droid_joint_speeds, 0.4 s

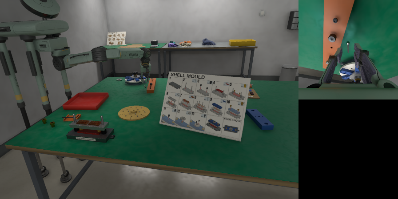R joints 17 101 -101 71 -61 77 112, 793 248 74, -12 25 -96, -89 -45 0, 34. Torso joints 608. Base. Camera 1212 -1293 552, -23 90 -38, 97 23 -5

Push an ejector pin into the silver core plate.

[-0.05, -0.08, -0.07, 0.03, -0.06, -0.09, 0.01, 0.83, 0.000, 0.000, 0.000, 0.000]
